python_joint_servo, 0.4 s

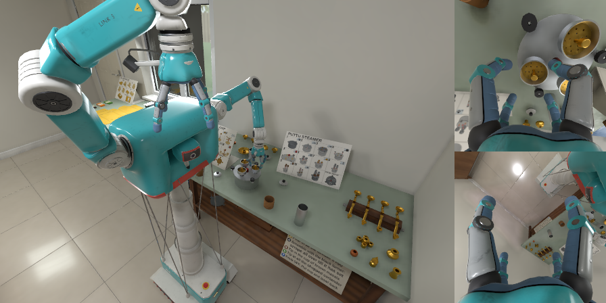R joints 150 55 -106 68 143 -115 -46, 364 -210 787, 0 0 -100, 0 100 0, 126, tips 0 -73 123, 72 0 123, 0 72 123, -72 0 123. L joints 7 104 -59 130 -118 42 -75, 191 476 175, 1 0 -100, -53 -85 -1, 76, tips 0 45 123, 45 0 123, 0 -45 123, -45 0 123. Torso joints 600. Base. Camera 694 -490 970, -51 66 -55, 79 61 0
right.servo_j([2.611, 0.968, -1.858, 1.191, 2.498, -2.013, -0.808])
right.gripper.move(0.126)
right.move_thumb(0.000, -0.073, 0.123)
right.move_index(0.072, 0.000, 0.123)
right.move_middle(0.000, 0.072, 0.123)
right.move_ring(-0.072, 0.000, 0.123)
left.servo_j([0.128, 1.810, -1.032, 2.273, -2.064, 0.740, -1.310])
left.gripper.move(0.076)
left.move_thumb(0.000, 0.045, 0.123)
left.move_index(0.045, 0.000, 0.123)
left.move_middle(0.000, -0.045, 0.123)
left.move_ring(-0.045, 0.000, 0.123)
torso.move(0.600)
base.move(0.000, 0.000, 0.000)

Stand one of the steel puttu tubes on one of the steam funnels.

left.servo_j([0.322, 1.657, -0.936, 2.106, -1.839, 0.982, -1.473])
left.move_ring(-0.045, 0.000, 0.124)
